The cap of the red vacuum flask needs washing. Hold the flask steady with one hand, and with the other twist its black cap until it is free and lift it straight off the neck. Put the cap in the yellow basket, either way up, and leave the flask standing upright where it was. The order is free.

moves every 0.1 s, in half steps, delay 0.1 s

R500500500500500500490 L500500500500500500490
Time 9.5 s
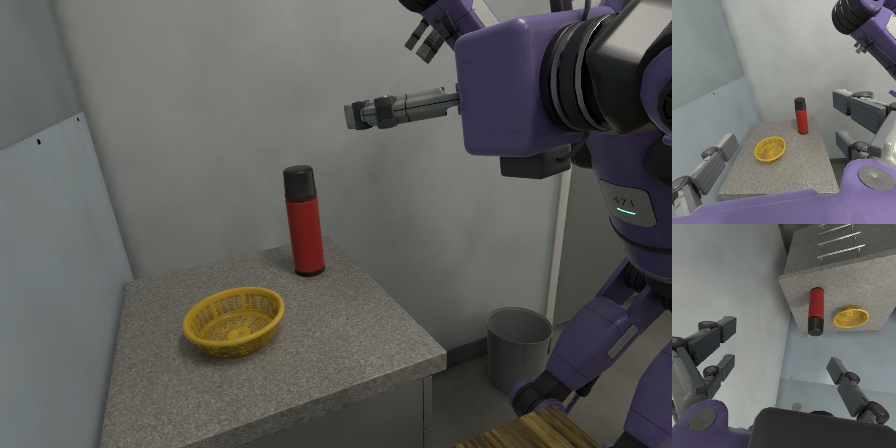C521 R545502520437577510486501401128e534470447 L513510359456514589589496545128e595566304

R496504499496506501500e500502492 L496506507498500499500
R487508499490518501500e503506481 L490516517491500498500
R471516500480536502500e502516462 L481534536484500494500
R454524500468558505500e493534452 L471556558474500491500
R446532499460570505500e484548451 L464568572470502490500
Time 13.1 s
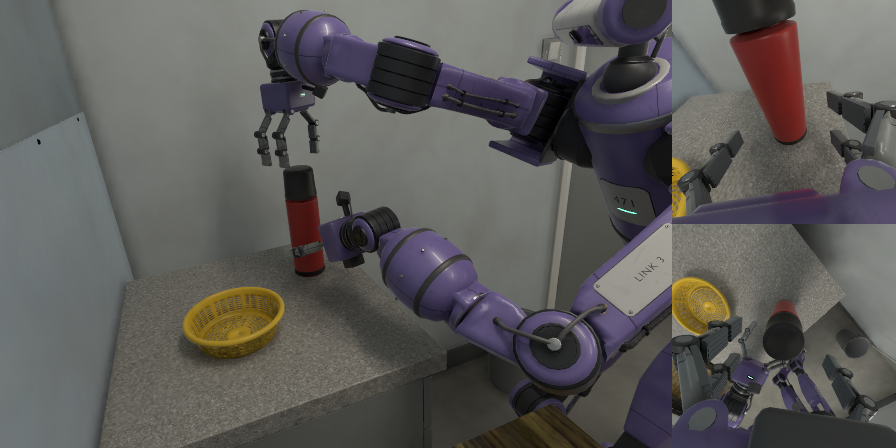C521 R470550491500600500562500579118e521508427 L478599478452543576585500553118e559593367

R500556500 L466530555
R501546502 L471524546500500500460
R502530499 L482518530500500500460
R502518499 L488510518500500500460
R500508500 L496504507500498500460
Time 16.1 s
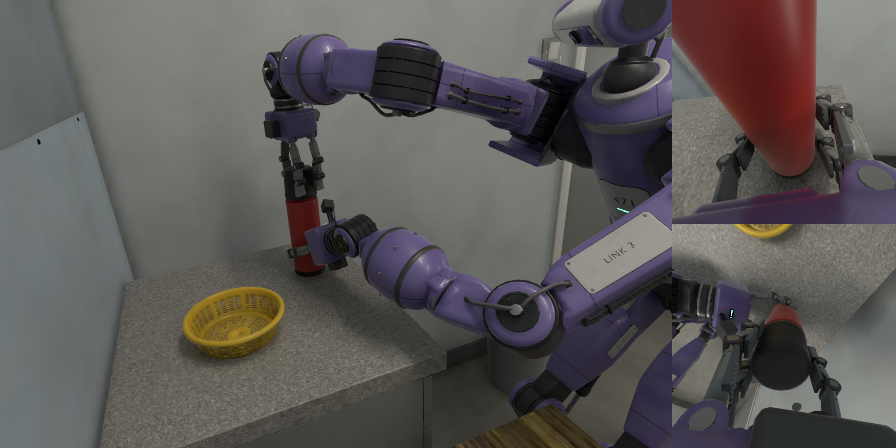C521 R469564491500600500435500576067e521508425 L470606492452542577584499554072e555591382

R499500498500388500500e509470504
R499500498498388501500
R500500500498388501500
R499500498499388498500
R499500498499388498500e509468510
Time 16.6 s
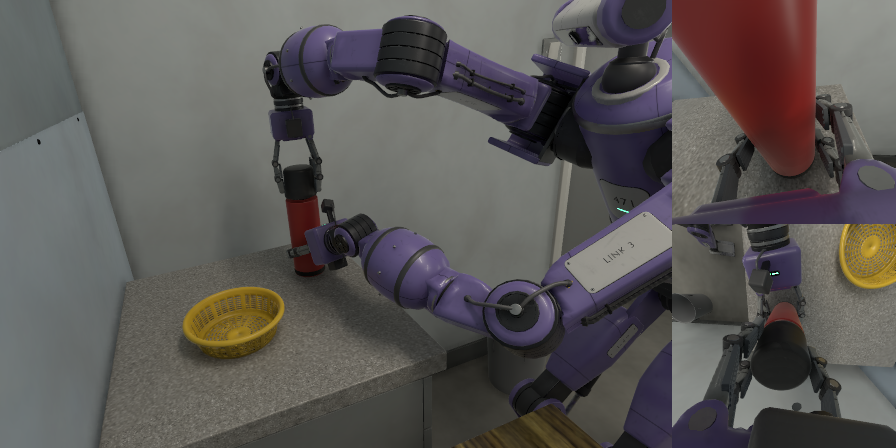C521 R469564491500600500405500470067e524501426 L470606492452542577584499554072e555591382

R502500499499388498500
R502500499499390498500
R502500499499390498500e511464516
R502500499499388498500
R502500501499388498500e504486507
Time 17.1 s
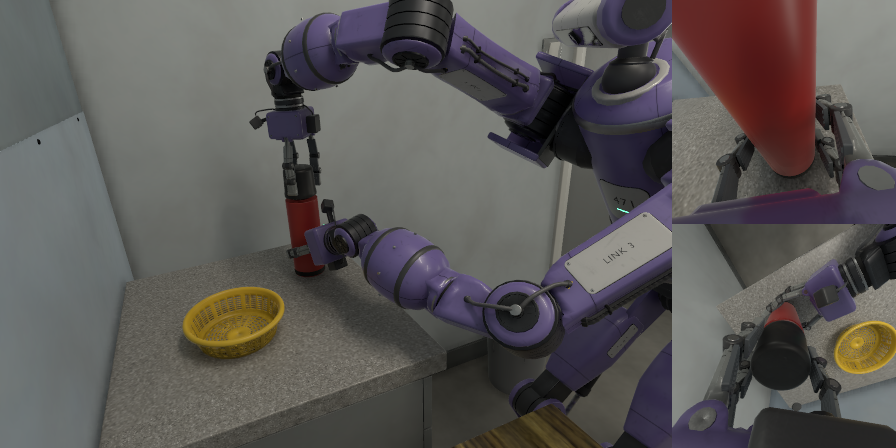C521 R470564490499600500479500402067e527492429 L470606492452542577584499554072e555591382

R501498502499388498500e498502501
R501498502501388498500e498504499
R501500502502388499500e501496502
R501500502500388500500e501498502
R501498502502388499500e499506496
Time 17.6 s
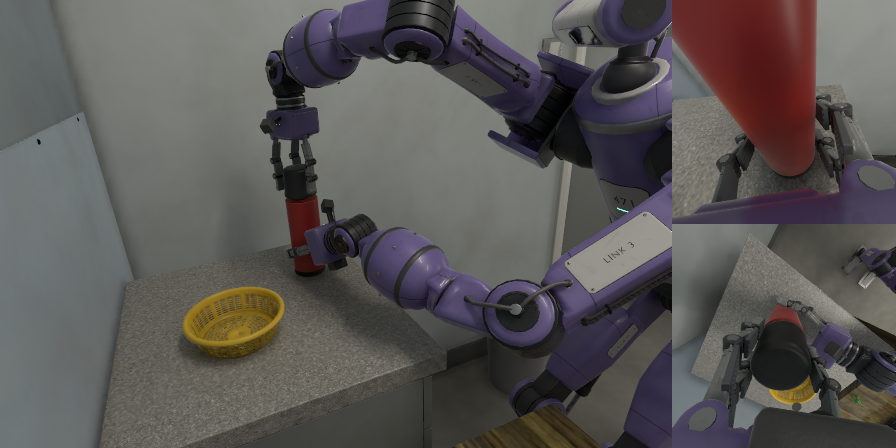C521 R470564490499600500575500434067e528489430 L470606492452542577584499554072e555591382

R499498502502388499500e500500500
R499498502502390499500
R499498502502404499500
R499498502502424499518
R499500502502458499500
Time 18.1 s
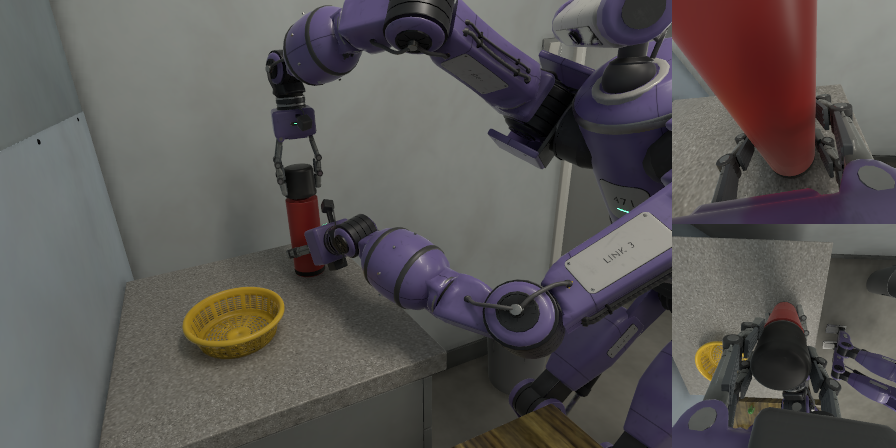C521 R471563491500600499597500525067e529486432 L470606492452542577584499554072e555591382

hold
hold
R500500500502508499500
R501500498500524500500
R501500498500542500500
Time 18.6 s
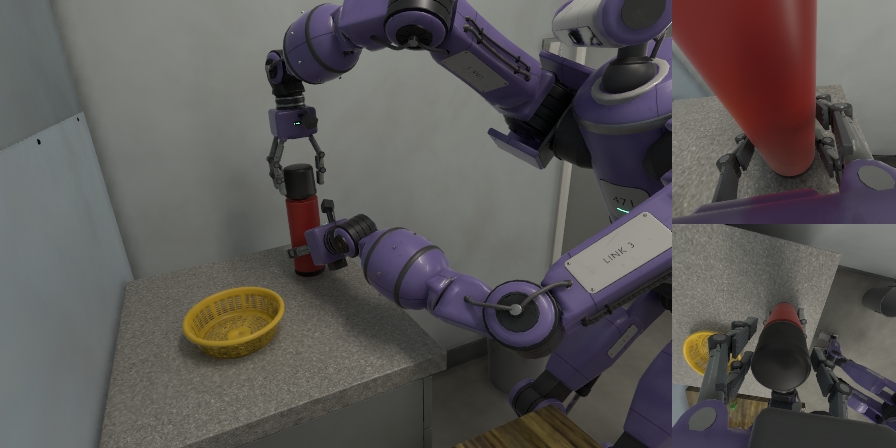C521 R470563491500600500595500532085e529485433 L470606492452542577584499554072e555591382

R500500500500558500500
R500500500500570500500
R499502498500578500500
R499502498500578500500
R499502498500568500500
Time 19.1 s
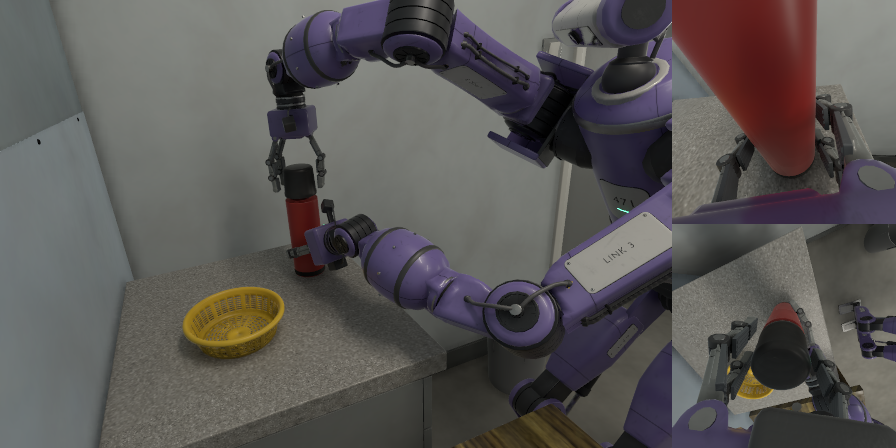C521 R471563491500600500596500471085e527490429 L470606492452542577584499554072e555591382

R498500499500554500471
R498500501500532500500
hold
R500500500500502500500
R500500500500498500500
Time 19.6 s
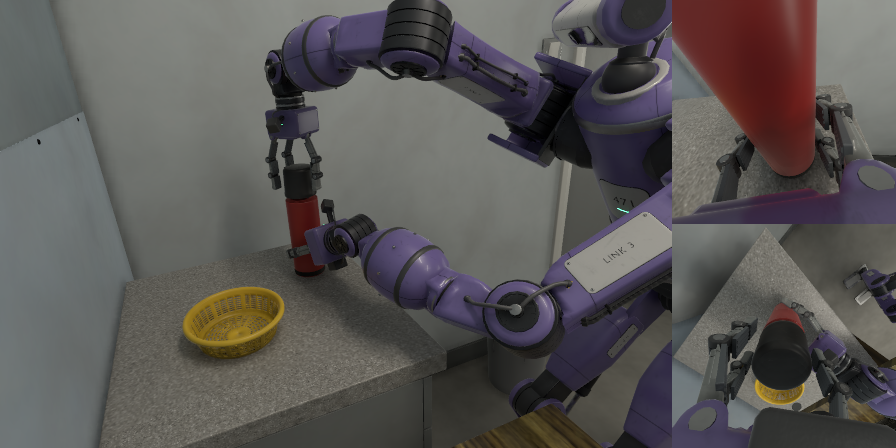C521 R470563491500600500581500441082e526495427 L470606492452542577584499553072e555591382

R500494500500488500500
R500490500500474500500
R501488502500456500500
R501488502500440500500
R501486502500424500500
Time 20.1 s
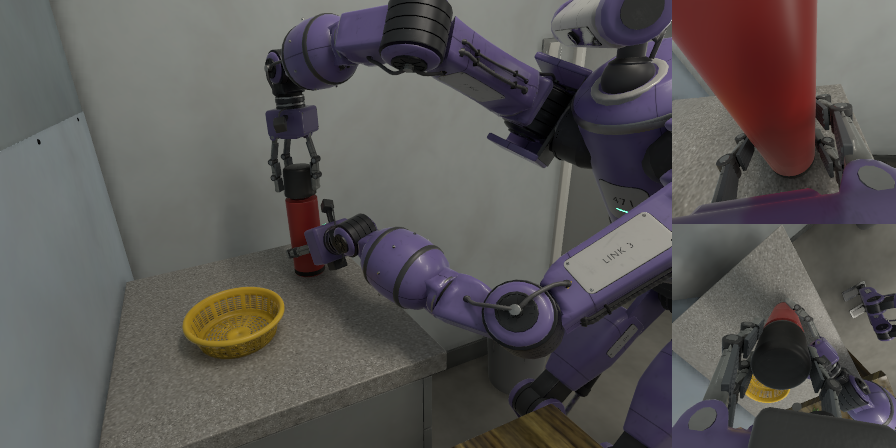C521 R470563491500600500593500462068e527493428 L469606492452543577584499554072e555591382

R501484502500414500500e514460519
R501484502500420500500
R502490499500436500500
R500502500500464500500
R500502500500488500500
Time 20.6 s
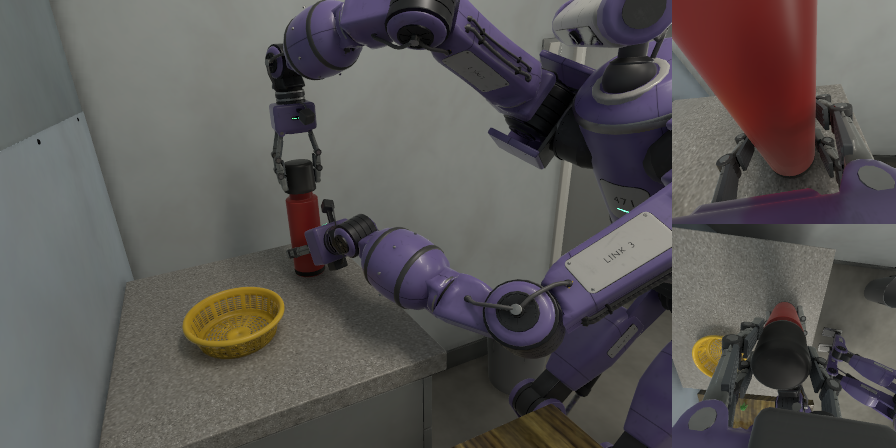C521 R470561491499600500596501529068e529485432 L470606491452542577584499554072e555591382

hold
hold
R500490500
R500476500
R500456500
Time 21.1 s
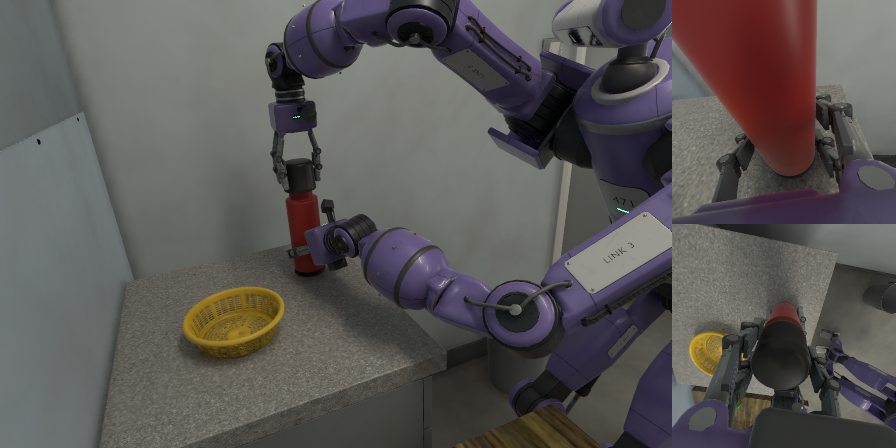C521 R470559491499600500595501531068e530484433 L470606491452542577584499553072e555591382

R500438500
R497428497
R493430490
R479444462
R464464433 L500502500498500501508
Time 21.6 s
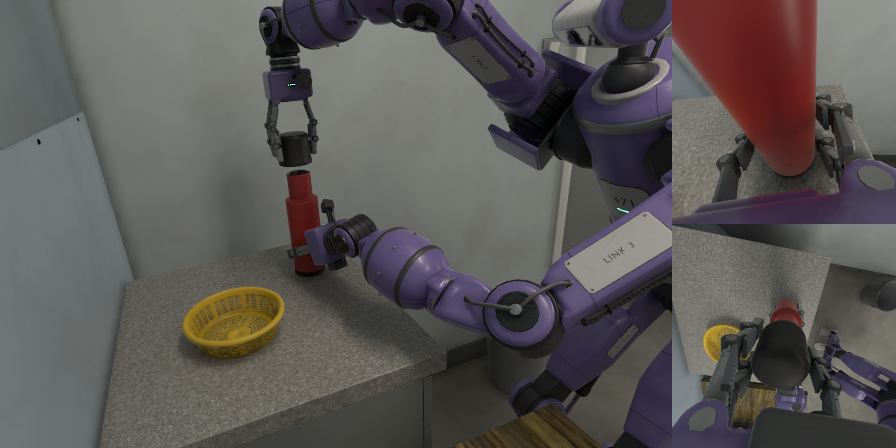C521 R469542489499600500595501531069e533478434 L470606491452542577584499553072e555591382

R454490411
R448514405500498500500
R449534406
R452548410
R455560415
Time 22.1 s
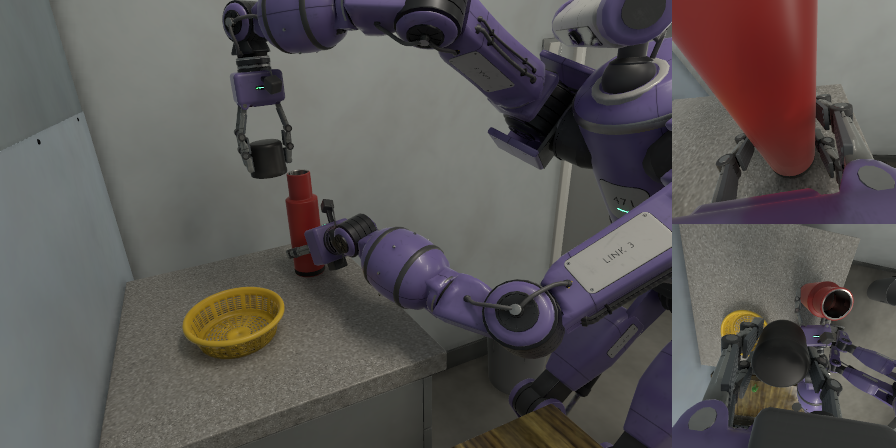C521 R457544465500600501595500531069e532485428 L469606491452543577584499554073e555591382

R459570420 L500502500499500502540
R462578425498498501500 L500500500499500502540
R464584433 L501496502500500500538
R468590438
R472596444
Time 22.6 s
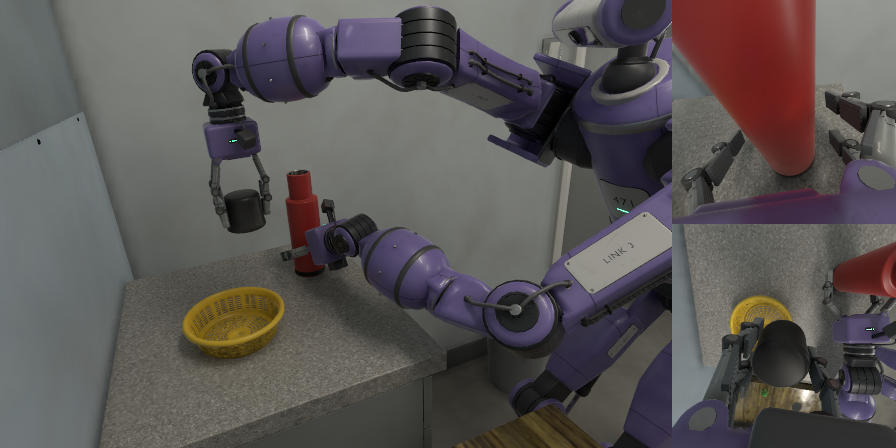C521 R446564444501600500595499532068e528499422 L470607492452543576584499554119e555591382

R473600447
R474598453
R479588462
R484574471e490558494 Le500500500
R490550480
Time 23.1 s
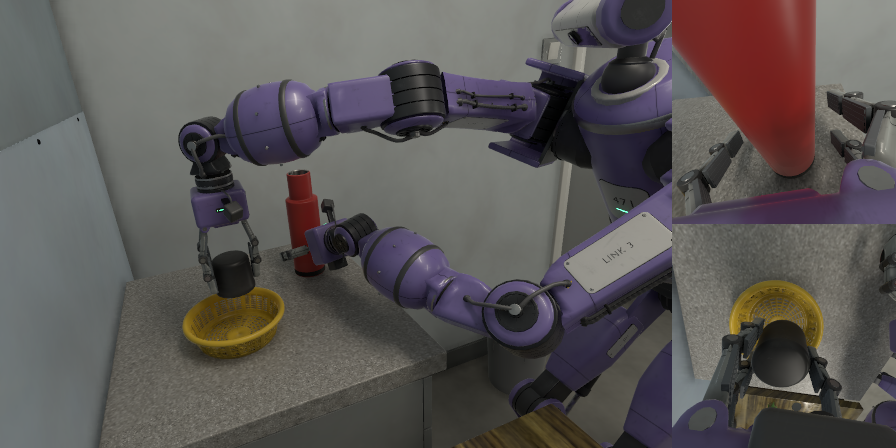C521 R440590431500600500595500532068e523516420 L470607492452543576584500554118e555591382

R494530487
R496512495
R500504500500498500500
hold
hold
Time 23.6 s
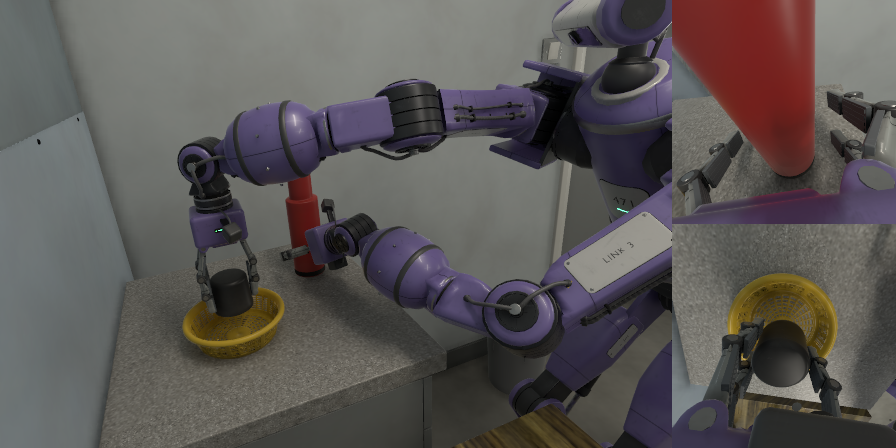C521 R438596429500600500594500533068e522522420 L470606492452543576584500554118e555591382

R500510500 L507498488
R498522501 L516496475
R500534500 L527494455
R500542500 L536492438
R502548499 L546490427
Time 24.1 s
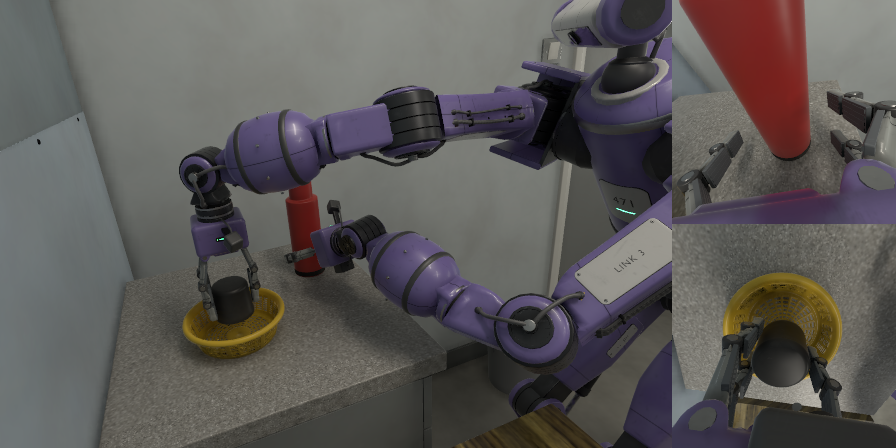C521 R438601429500600500594500533068e521525420 L474605484451543576584500554118e557593376

R500546500 L548490426
R500538500 L542490434500502500500
R500532500 L533492447
R500522500 L523496464
R500514500 L514498477
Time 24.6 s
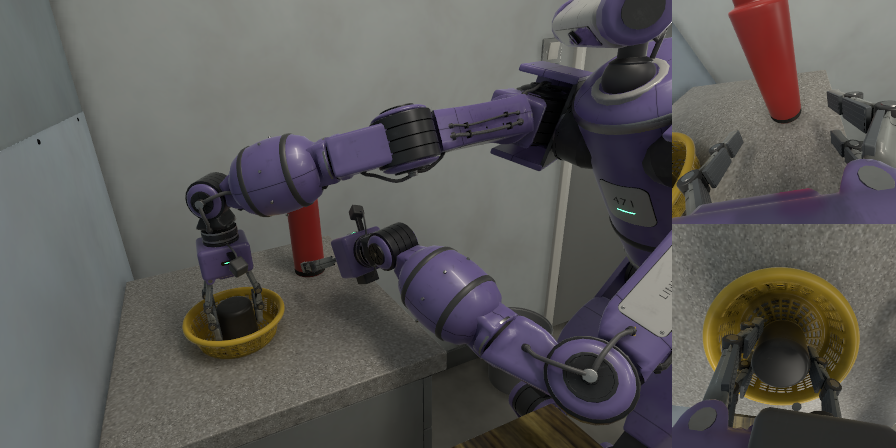C521 R438612429500600500594500533068e520531421 L485603467452543576584500554118e566598358

R500510500 L506498490
hold
hold
hold
L500502500
hold
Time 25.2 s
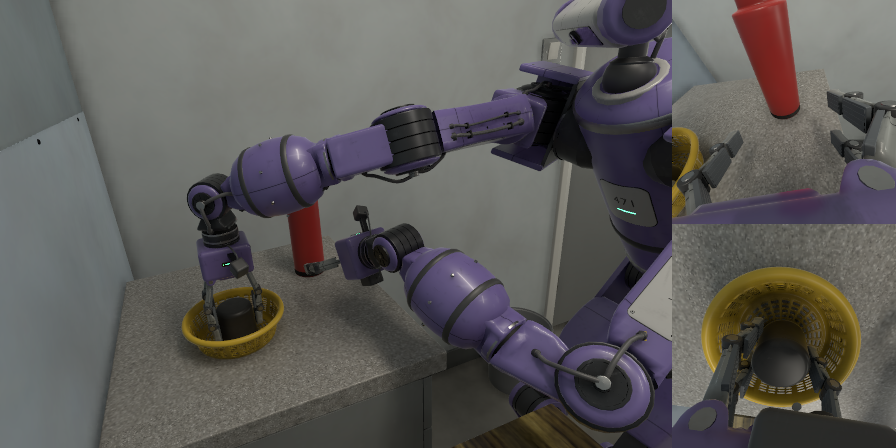C521 R438612429499600499594501533068e520532420 L486603465452543577585500553118e567599355

hold
L498502501
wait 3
R502508499501500498524
R502506499501502498500
R502504499
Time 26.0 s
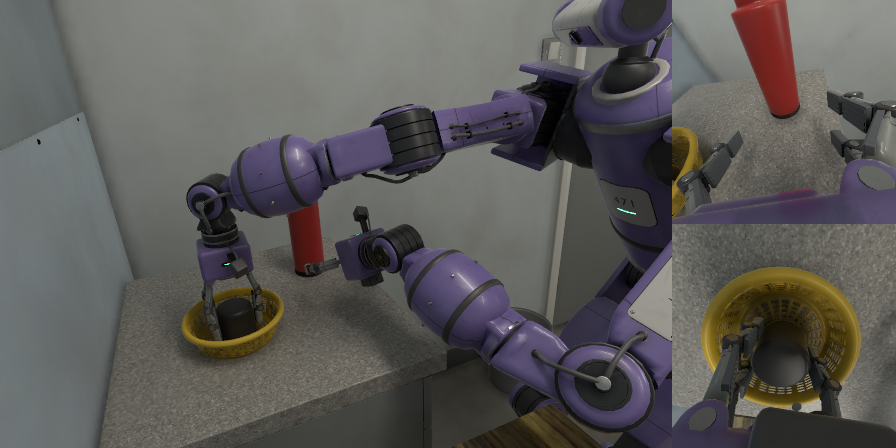C521 R438612429499600500594501533068e520532421 L486603465452543577585500553118e568599355

hold
R500496500
R501494502 L500500500
R500486500
R500472500
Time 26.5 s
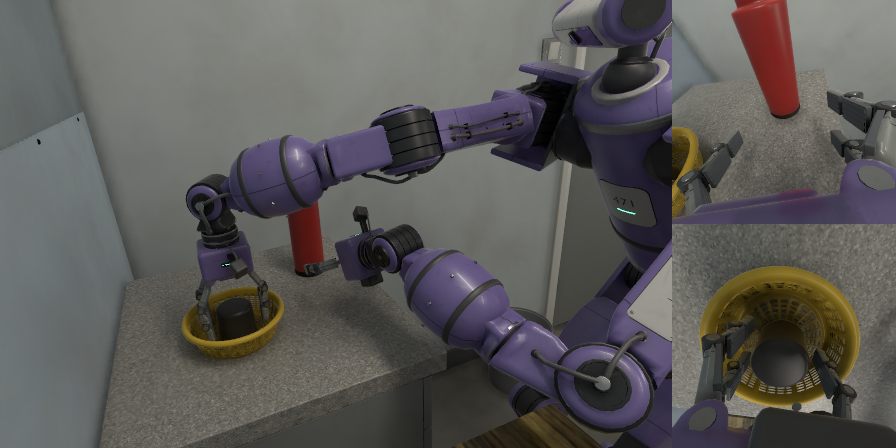C521 R438612429500600500595500532092e520532421 L486603465452543577585500553118e567599355

R500450500501498502500
R499430502
R499418504499498502500
R500416506498498507500
R505420511496494514500
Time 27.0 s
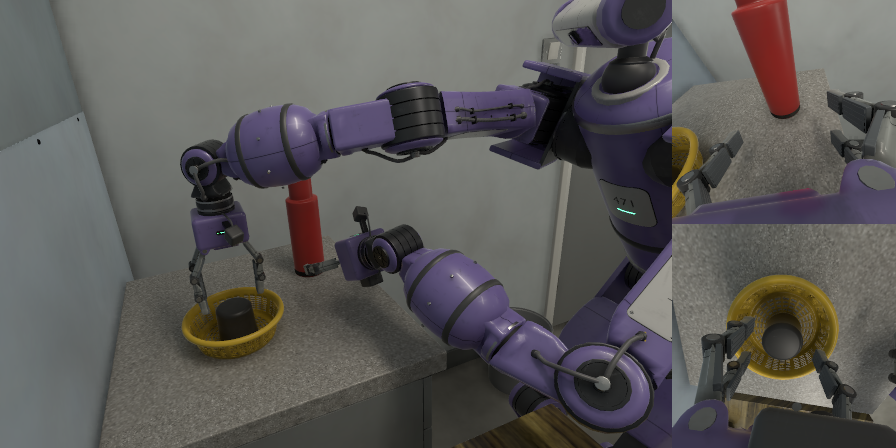C521 R438595430498600499594502534092e522523419 L486603465452543577585500553118e567599355

R508424512493492521500e540432472
R509432516493490525500
R511440518491488527500
R513454517491490526500e539464475
R511464516493492521500e529486477
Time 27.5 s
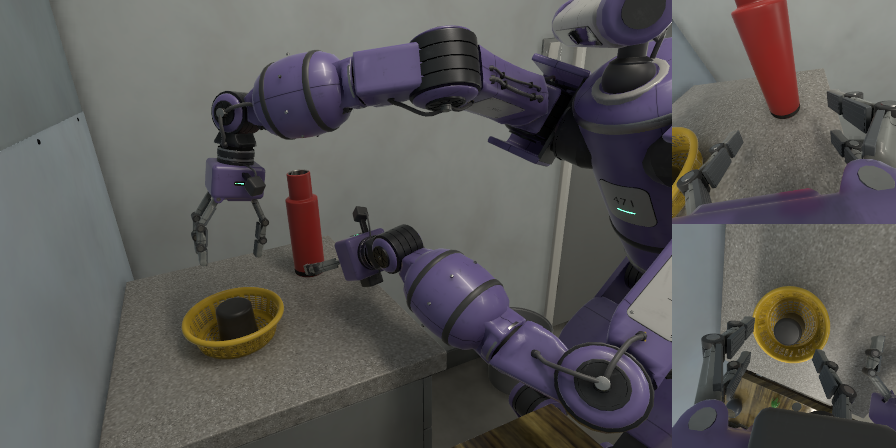C521 R441576434476597490588526541092e533506412 L486603465452543577585500553118e567599355

R507476510496494514500e520494484
R504484505498496509500
hold
R500500500500500500500
hold
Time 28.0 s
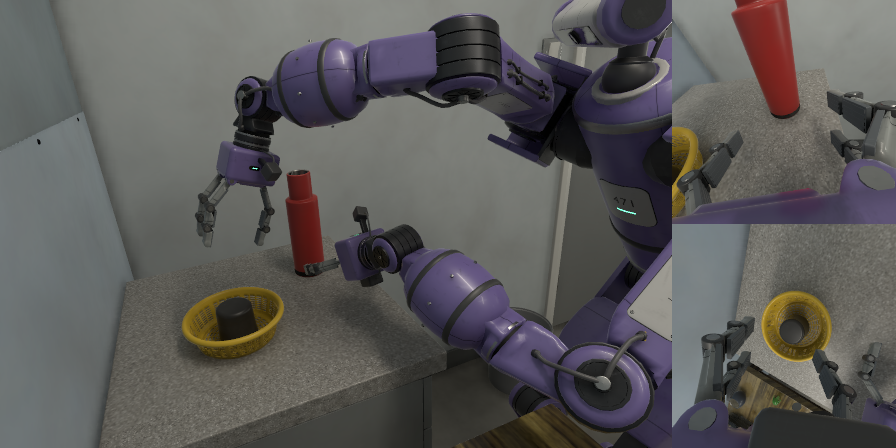C521 R442571436467593486583536543092e538503408 L486603465452543577585500553118e568599355

hold
R501500502
hold
hold
hold
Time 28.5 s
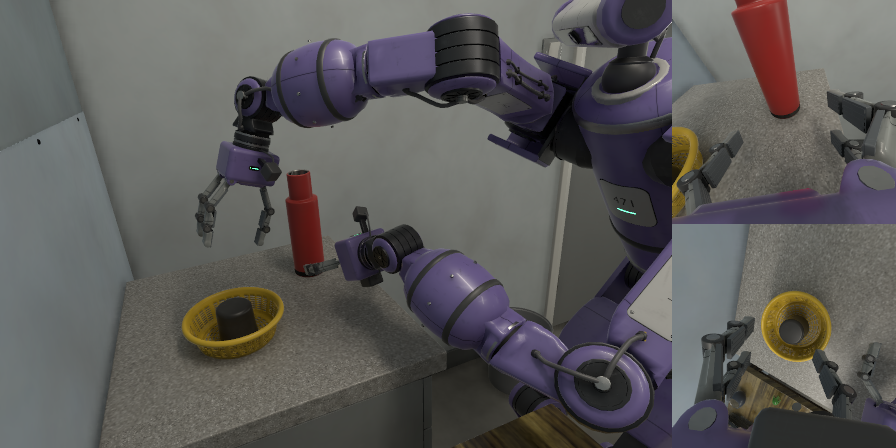C521 R442571436467593486583535543092e538503408 L486603465452543577585500553118e568599355

hold
hold
hold
hold
hold
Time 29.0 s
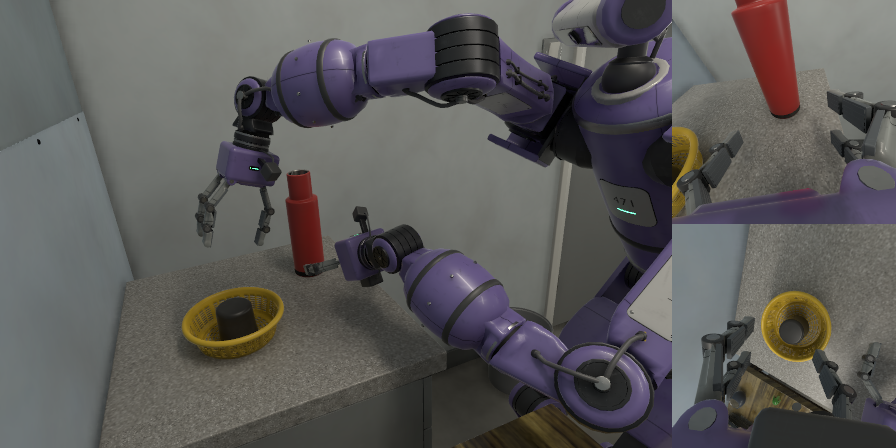C521 R442571436467594486583535543092e538503408 L486603465452543577585500553118e568599355

done
